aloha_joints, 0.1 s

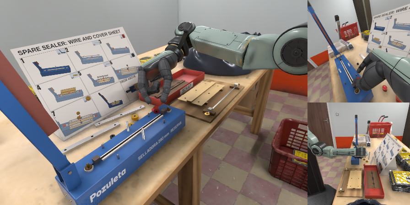R joints -54 35 62 59 -101 -23, 223 554 104, -75 -23 -63, -27 96 -3, 11, tips 19 35 149, 20 78 150, 8 52 90, -13 48 80. Torso joints 632. Base. Camera -239 406 352, 83 28 -48, 27 -96 -9
[-0.938, 0.610, 1.076, 1.036, -1.755, -0.404, 0.10, 0.019, 0.035, 0.149, 0.020, 0.078, 0.150, 0.008, 0.052, 0.090, -0.013, 0.048, 0.080, 0.632, 0.000, 0.000, 0.000]

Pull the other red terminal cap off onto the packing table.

[-0.940, 0.696, 0.878, 1.071, -1.778, -0.514, 0.10, 0.019, 0.035, 0.149, 0.020, 0.078, 0.150, 0.008, 0.052, 0.089, -0.013, 0.048, 0.080, 0.632, 0.000, 0.000, 0.000]
